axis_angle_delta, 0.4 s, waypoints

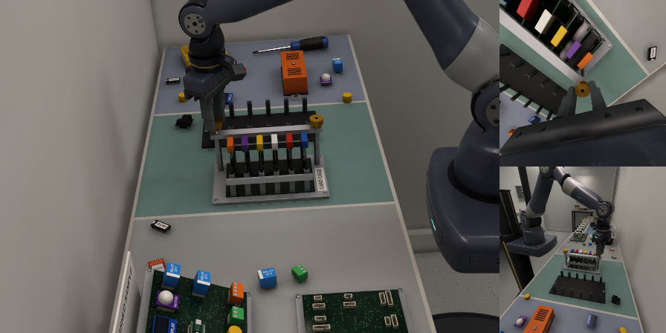R 580 -123 130, 0 0 -100, 44 90 0, 27. Base. Camera 379 1044 865, 10 -80 -59, -100 -7 -7

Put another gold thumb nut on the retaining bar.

position: 0.0 0.0 -0.5; rotation: -0.50 0.37 -0.78 0.3; gripper: 0.0
base: 0.0 0.0 0.0
